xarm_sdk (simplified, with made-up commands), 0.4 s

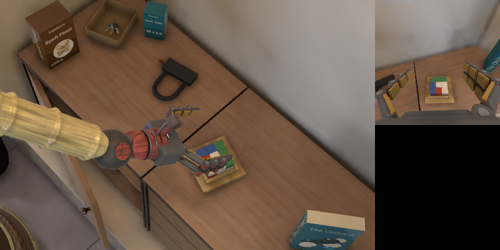R 797 -149 181, 87 7 -49, 7 -100 0, 132. Base. Camera 471 -667 1305, 22 44 -87, 92 -38 4
arm.set_servo_cartesian([796.8, -148.5, 180.6, -179.7, -60.9, 4.0])
arm.set_gripper_position(850)
base.move(0.0, 0.0, 0.0)

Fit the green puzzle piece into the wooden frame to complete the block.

finish()
